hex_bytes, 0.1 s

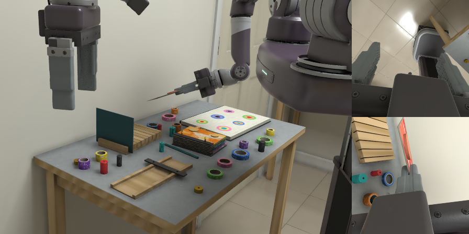R 31 344 1299, -92 38 5, -36 -90 26, 1. L -138 154 548, 0 100 0, 8 0 100, 94. Base. Camera 515, 2 32 95, 100 -6 0

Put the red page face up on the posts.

80879A7F381F8C9749FFF800800800800800800000800800800
